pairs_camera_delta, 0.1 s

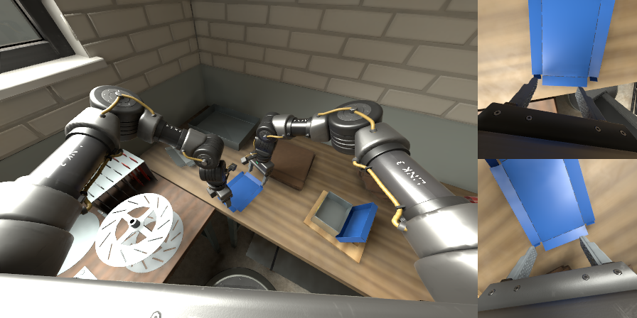R 85 81 753, -10 70 71, -59 -61 52, 84. L -67 163 678, 7 61 79, 59 61 -52, 75. Base. Head 3 49. Camera 1421, 0 -66 -75

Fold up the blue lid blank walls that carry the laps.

R: position x=+14 y=+18 z=-27 rotation rx=-0.3 ry=+11.0 rz=+17.6 grip=-33 | L: position x=-6 y=-30 z=+16 rotation rx=-0.3 ry=+12.4 rz=+16.4 grip=-34 | base forward=+0 left=+0 turn_left=+0.0
